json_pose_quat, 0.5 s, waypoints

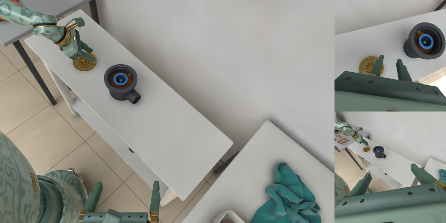R 407 -168 402, 43 73 -54, 90 -38 21, 110. L 438 426 117, 56 -7 -83, -12 -99 0, 36. Camera 396 -251 930, 26 37 -89, 92 -38 12
{"right": {"position": [0.407, -0.168, 0.402], "rotation": [0.183, -0.700, -0.527, -0.446], "gripper": 0.110}, "left": {"position": [0.438, 0.426, 0.117], "rotation": [0.016, 0.954, -0.059, 0.292], "gripper": 0.036}}

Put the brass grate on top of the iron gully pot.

{"left": {"position": [0.400, 0.490, 0.053], "rotation": [-0.005, 0.958, 0.010, 0.287]}}
